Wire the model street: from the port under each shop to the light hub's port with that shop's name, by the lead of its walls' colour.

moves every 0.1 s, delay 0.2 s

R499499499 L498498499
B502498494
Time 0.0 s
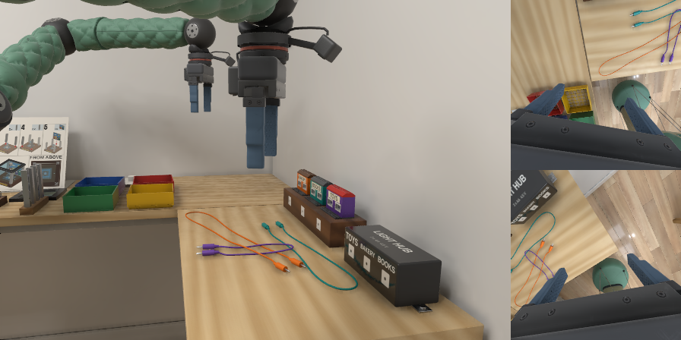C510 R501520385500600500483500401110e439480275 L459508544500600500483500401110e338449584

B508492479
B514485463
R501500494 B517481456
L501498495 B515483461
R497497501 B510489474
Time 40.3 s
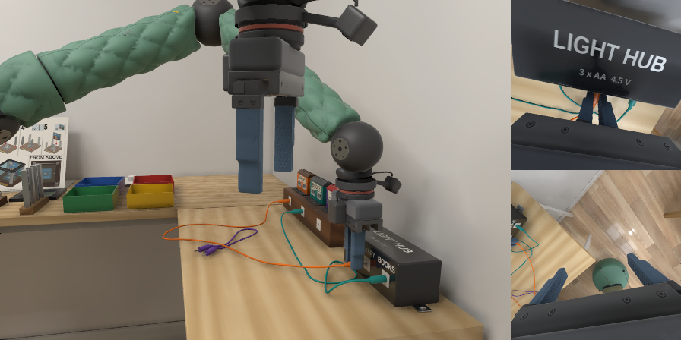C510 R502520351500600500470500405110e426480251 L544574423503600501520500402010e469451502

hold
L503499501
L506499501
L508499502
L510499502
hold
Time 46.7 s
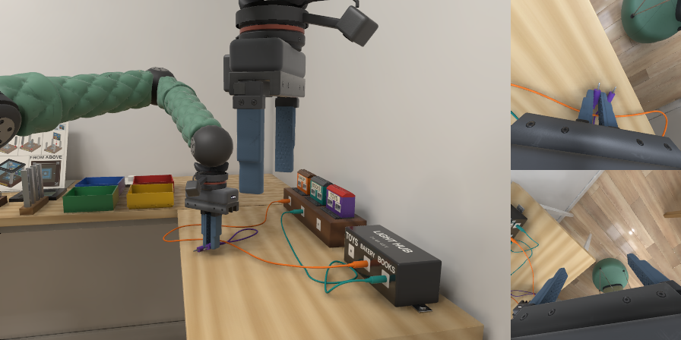C510 R502520351500600500470500405110e426480251 L475576458499600497414500551011e419488567

L523488512501464500500
L526494514501458500500e506493496
L528496515500456500500e507493495
L529497515500455500500e509492494
L528497515501455500500
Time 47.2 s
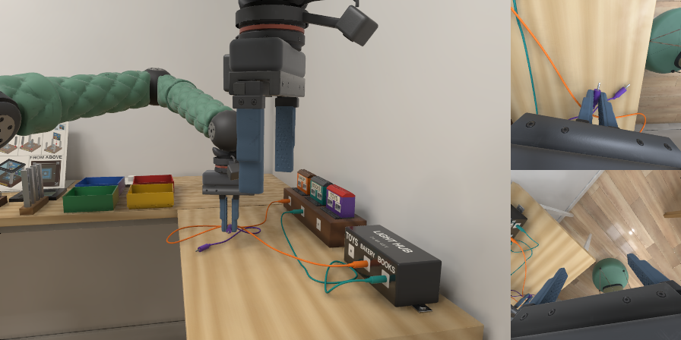C510 R502520351500600500470500405110e426480251 L487570464500600497401499488011e418488568

L527497515501455499500
L528496514501455499500
L528497514500455500500
L528497515500454500500e515484488
L528496516500455500500e515486488
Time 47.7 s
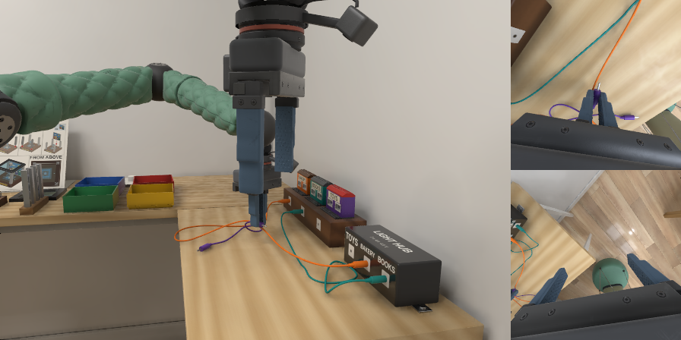C510 R502520351500600500470500405110e426480251 L505570473502600499449500414011e422482565

L528497515501457500500e517485487
L528499514501460500500e520483484
L529504512500469499500e522483482
L528507509500480499500e523485481
L524509507500489499500
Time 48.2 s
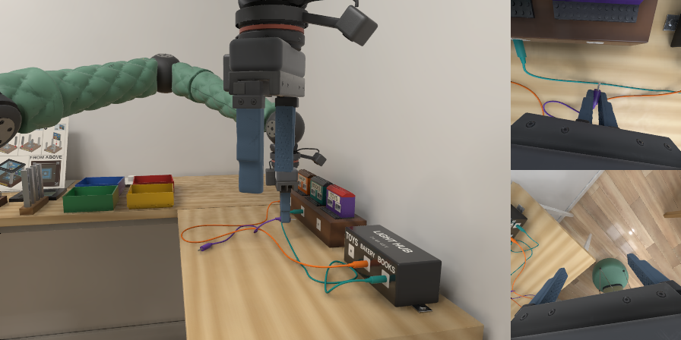C510 R502520351500600500470500405110e426480251 L519570479502600500512500401011e428476560

L519508505
L512503503
L505500501
hold
L498498500
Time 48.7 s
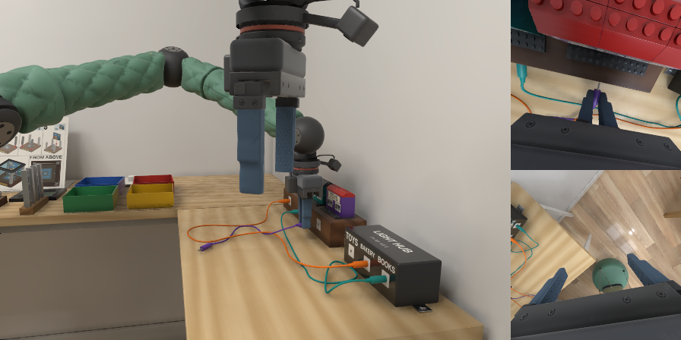C510 R502520351500600500470500405110e425480251 L528574482502600500521500402011e433473555

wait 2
L501498500501500500500
L503498501501500499500
L504498501
L504498501
L504498501
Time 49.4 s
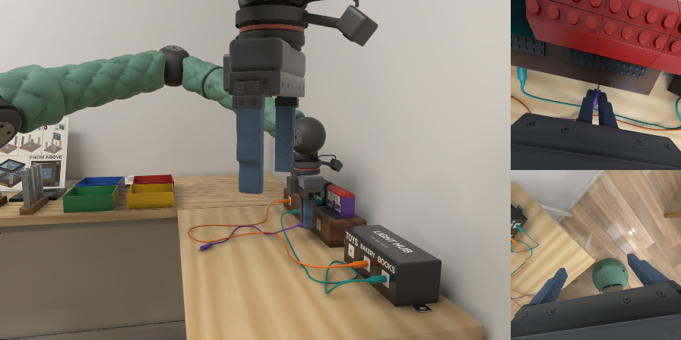C510 R502520351500600500470500405110e425480251 L529575482503600501521500402011e434473555

L505498501
hold
L504499501
hold
hold
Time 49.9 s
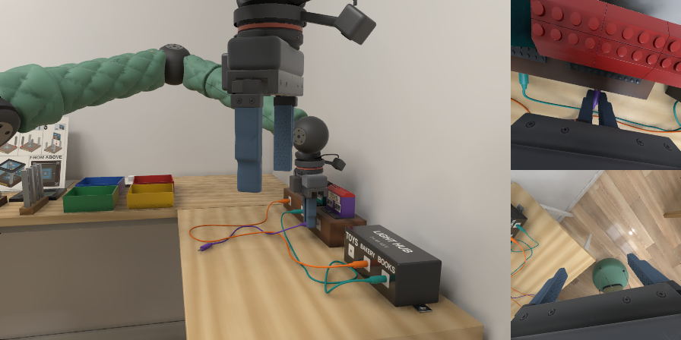C510 R502520351500600500470500405110e426480251 L531574483503600501521501402011e435472554

L502499500
L506498501
L509498502
L511499502
L510498502
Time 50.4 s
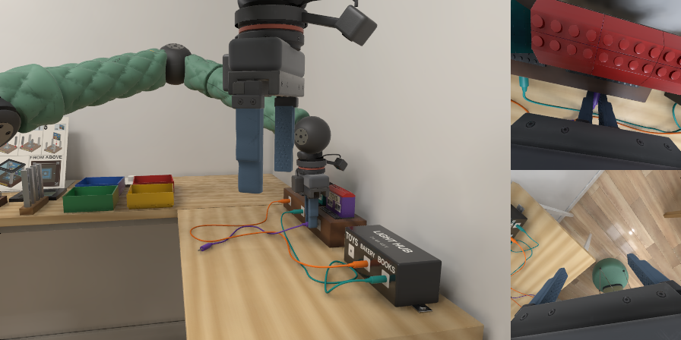C510 R502520351500600500470500405110e426480251 L532574483502600501521501402011e437472553

hold
hold
hold
L502498500
L498498499
hold
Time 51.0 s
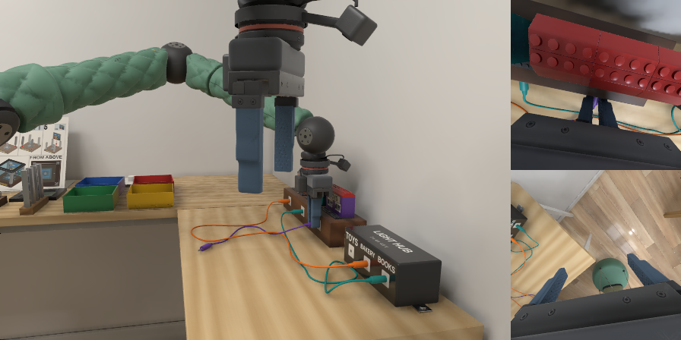C510 R502520351500600500470500405110e426480251 L534574483502600501521501402011e437471552

hold
hold
L498497499500500499518
hold
L498497499500500500500
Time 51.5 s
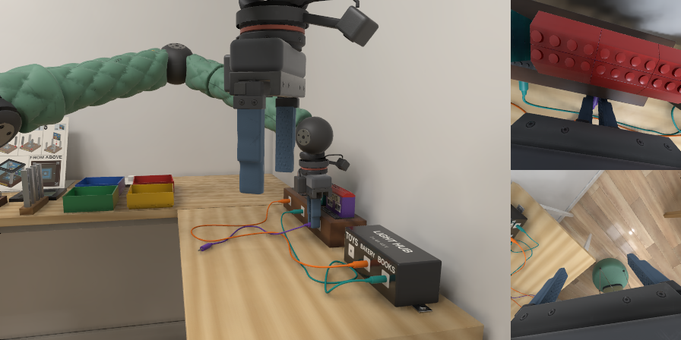C510 R502520351500600500470500405110e425480251 L534574483503600501521501402012e436472553

hold
hold
hold
L498496500
L496493500
L492486498500503500500
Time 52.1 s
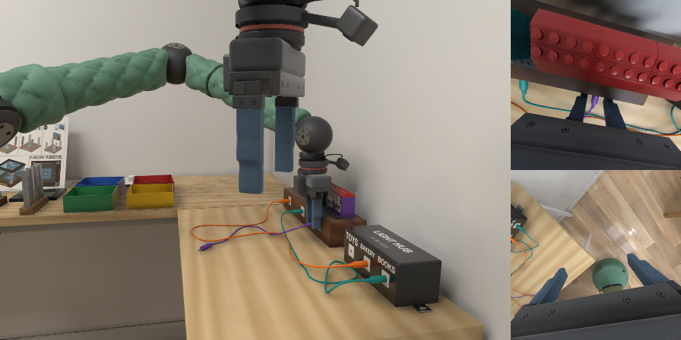C510 R502520351500600500470500405110e425480251 L533574483503600501521501402029e436471553

L487481496500508500500
L479482494500519500500
L472487492500529500500
L466493490500537500500e487514513
L463497489500542500500e487517513
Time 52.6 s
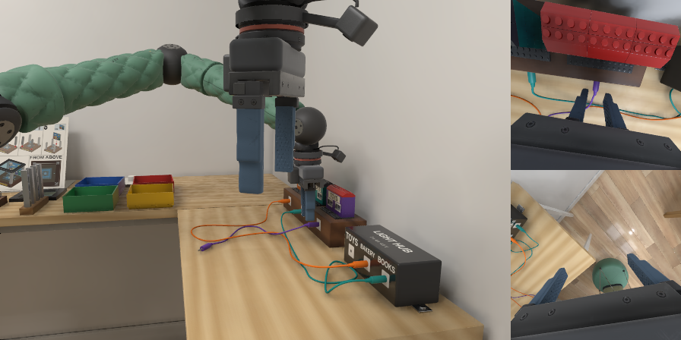C510 R502520351500600500470500405110e425480251 L527568481504600500502500400029e429474558

L462499489500544500500e488519512
L461499488500545500500
L461498488500545500500
L461499489501544501500
L462499489500545501500
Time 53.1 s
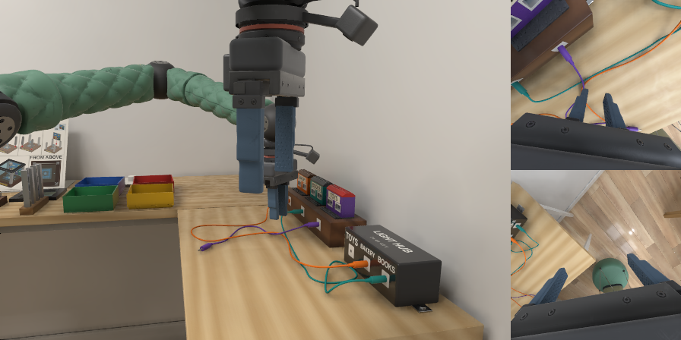C510 R502520351500600500470500405110e425480251 L506567475503600497425501434029e419486567

L462498489500545500500
L461498489500544500500e491520506
L461499489500544500500e492516504
L461501489500542501500e494513503
L463502489500538500500
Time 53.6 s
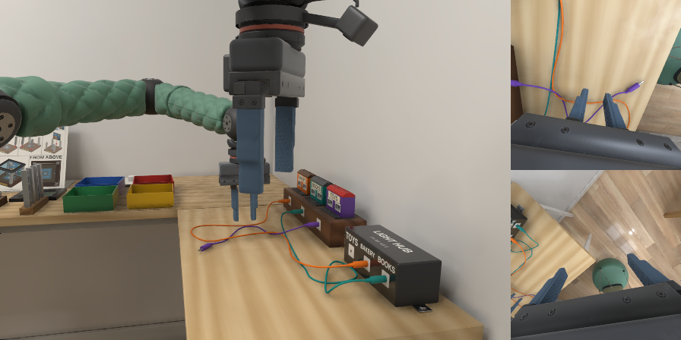C510 R502520351500600500470500405110e426480251 L488567470501600496400501501029e411499572

L467504491500528500500
L474506493500516500500
L482506495500508501500
L491503497
hold
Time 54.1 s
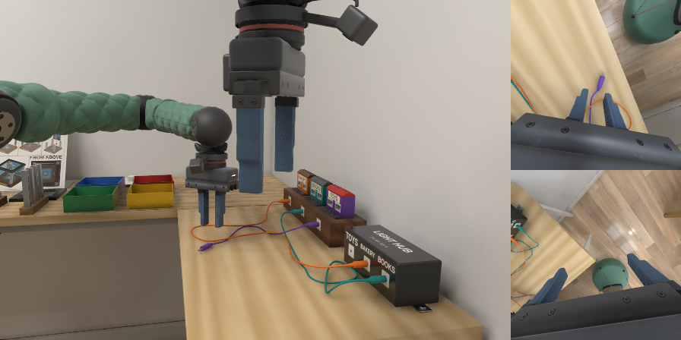C510 R502520351500600500470500405110e426480251 L472570465499600497413501550029e407509574

L498499500
hold
hold
L499503500
L499510499501500500500
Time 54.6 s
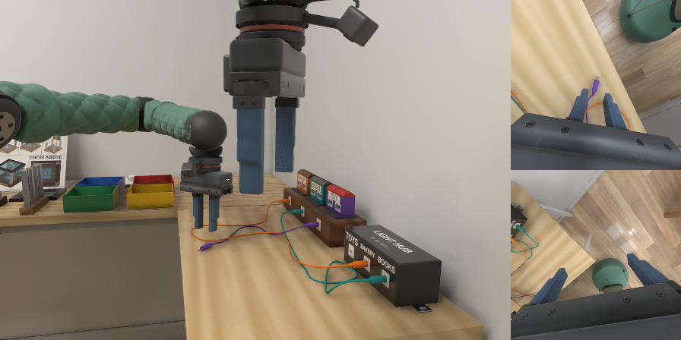C510 R502520351500600500470500405110e426480251 L471571465498600497414500551029e406509574

L499519499
L499524500
L499520500
L499510500
L498502500
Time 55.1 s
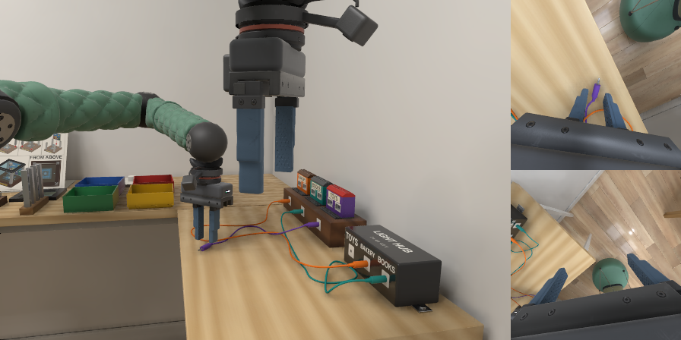C510 R502520351500600500470500405110e426480251 L471580465498600497414500551029e409505573

hold
hold
L499498500500500500471
L499498500
hold
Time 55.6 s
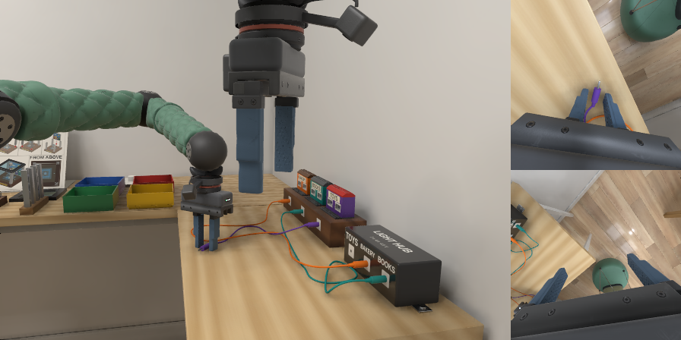C510 R502520351500600500470500405110e426480251 L471582464498600497414500551029e409505573

hold
hold
hold
L498495500
L499491500
L500483499500498499500
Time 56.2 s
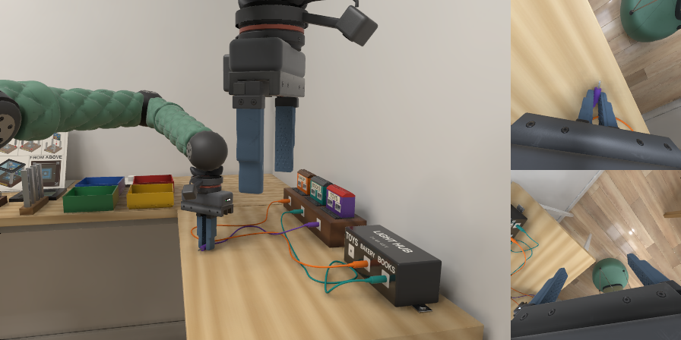C510 R502520351500600500470500405110e426480251 L471581464498600497414500551010e409505573

L503476497500494499500
L511476493500485500500e519466490
L521480489500475500500e529448484
L529488484500465500500e537439477
L534493481500458500500e542442470
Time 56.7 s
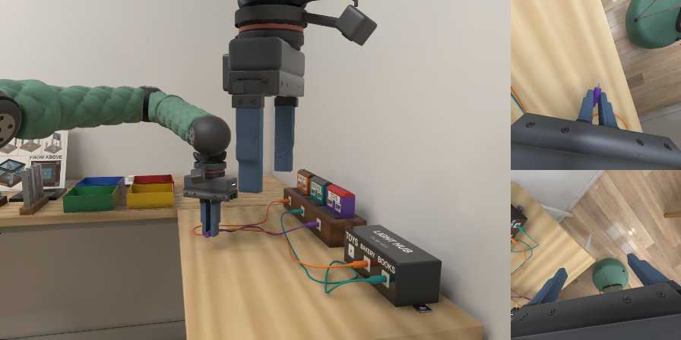C510 R502520351500600500470500405110e426480251 L478571461500600497403500526010e414495571

L536496480500455500500
L536496481500456500500
L536496481500456499500
L537496480500454499500
L535496481500455499500e535476463
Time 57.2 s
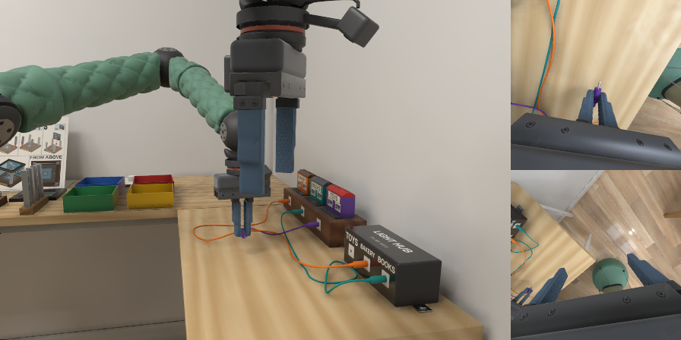C510 R502520351500600500470500405110e426480251 L496570452501600498411500454010e434470554

L537496480499454499500e534480462
L536497480499455499500e534483460
L536496481500455500500e533483459
L536497482500456500500e532486459
L535499484500461500500e529491461
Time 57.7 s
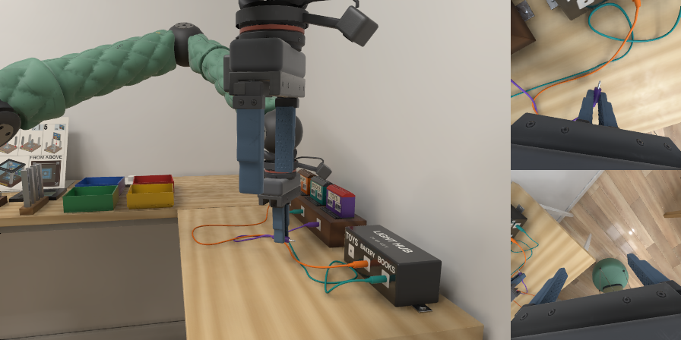C510 R502520351500600500470500405110e426480251 L518569441502600500482500402010e449458536

L533504489500471499500
L531508495500481499500
L526509501500490499500
L520507503
L511503503
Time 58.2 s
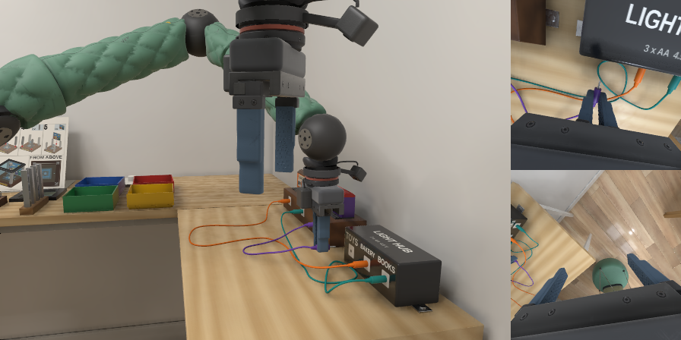C510 R502520351500600500470500405110e426480251 L533573437502600501521500402010e459455522

L504500501
hold
hold
hold
L501499500
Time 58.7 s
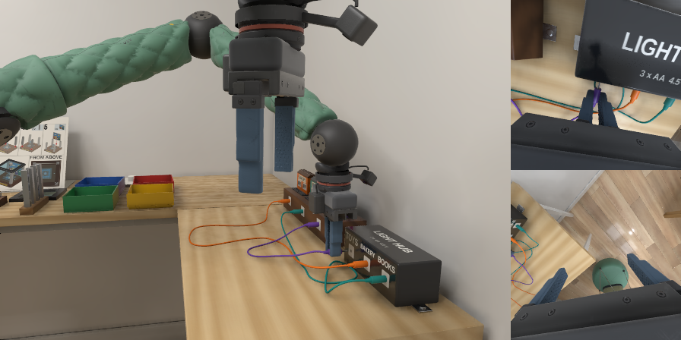C510 R502520351500600500469500405110e425480251 L537574438503600501521500402010e461456520

L504499501500500501500
L505499501
L504498501
L504497501
L504497501
L503499501
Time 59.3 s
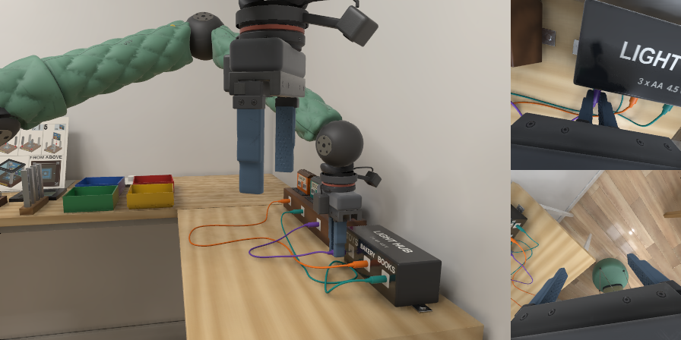C510 R502520351500600500470500405110e426480251 L539574438502600501521500402010e462457520

hold
hold
hold
L503498501
L507498501
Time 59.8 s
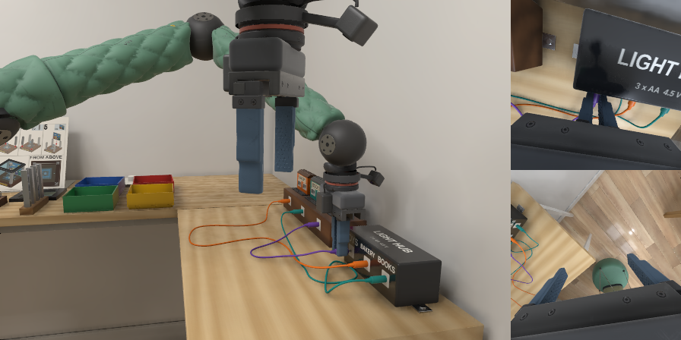C510 R502520351500600500470500405110e426480251 L540574439502600501521500402010e462457519

L508498502500499499500
L510498502
L508498502
hold
hold
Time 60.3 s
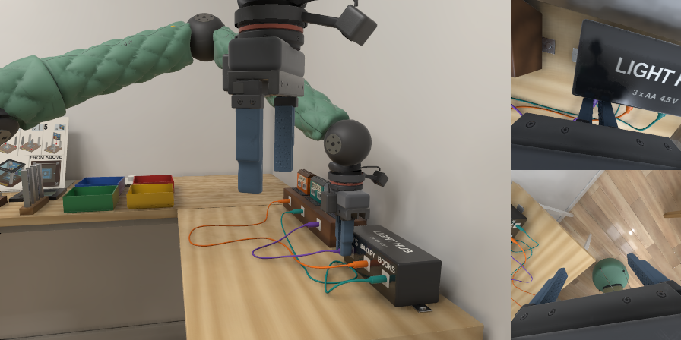C510 R502520351500600500470500405110e426480251 L542574439501600500521500402010e463458519

L502498501
L498498500
L497498500
hold
L498498500500500500500
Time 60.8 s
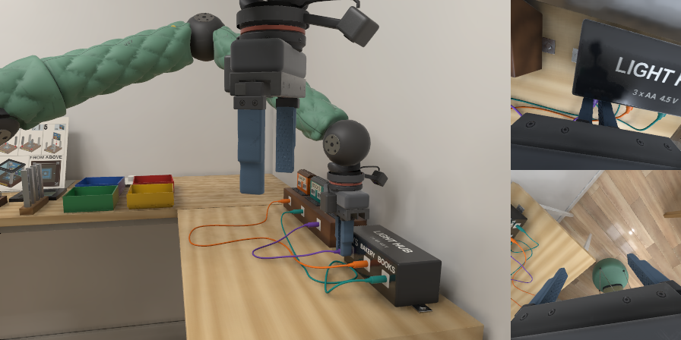C510 R502521351500600500470500405110e426480251 L542574439502600500521500402010e462458519

hold
hold
L498498500500500500518
hold
hold
hold
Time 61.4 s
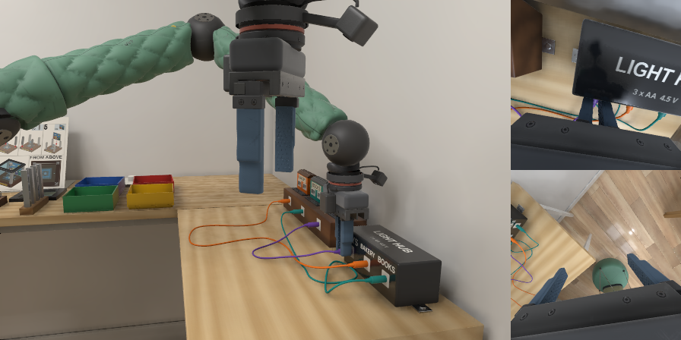C510 R502520351500600500470500405110e426480251 L542574439503600500521499402011e462458520

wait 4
L499498499
hold
hold
hold
L498496499
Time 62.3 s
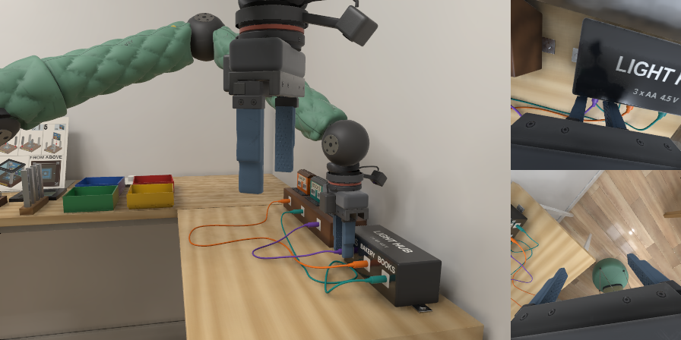C510 R502520351500600500470500405110e426480251 L542574439502600500521500402028e462458519

L497493499
L493485498
L488478497501500499500
L478471495501500497500
L469468494501500496500
L461466492501500495500
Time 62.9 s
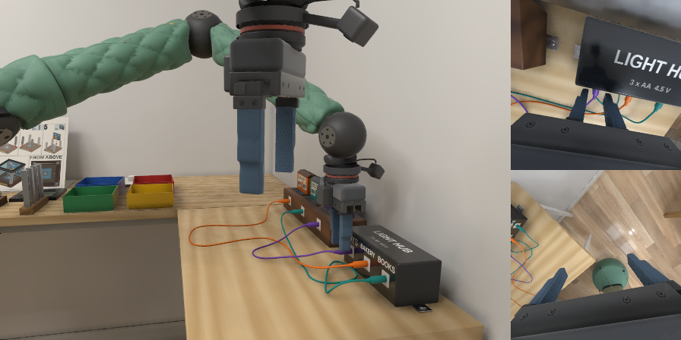C510 R502520351500600500470500405110e425480251 L537567438504600501521500402028e458453522

L458468491502500494500e484484509
L456470490502500493500e484485508
L457471490502500494500e485485506
L461473491502500495500
L469478493501500496500
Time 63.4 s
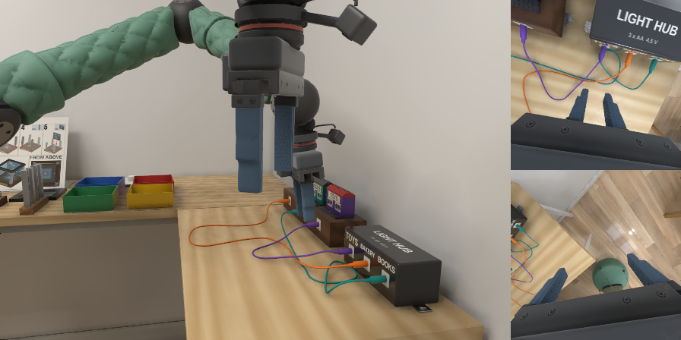C510 R502520351500600500470500405110e426480251 L518552434515599503521500402028e446443529

L480486495501500497500
L489492497
hold
L498498500500500500500
hold
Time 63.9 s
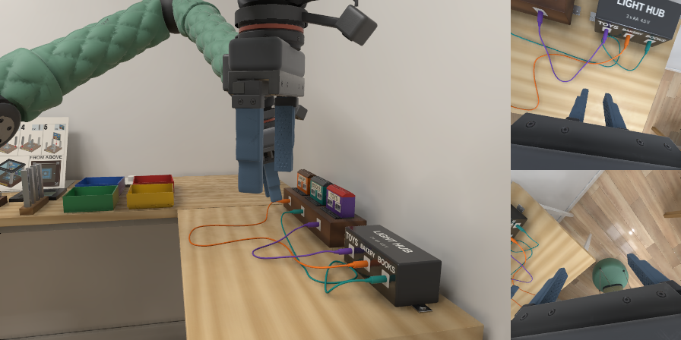C510 R502520351500600500470500405110e426480251 L507544431520598505521501402028e441439531

hold
hold
hold
hold
L499499499
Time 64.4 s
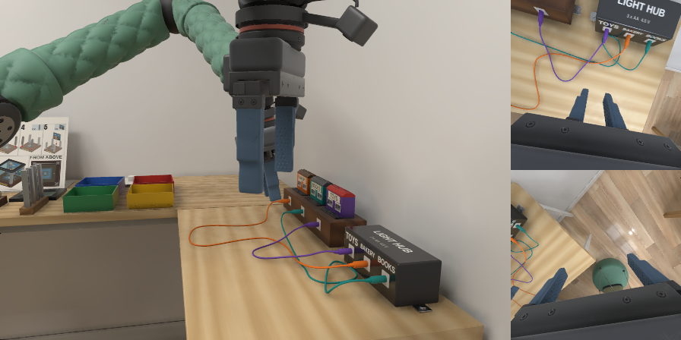C510 R502520351500600500470500405110e426480251 L506544431520598505521501402028e441439531

hold
hold
hold
hold
hold
hold
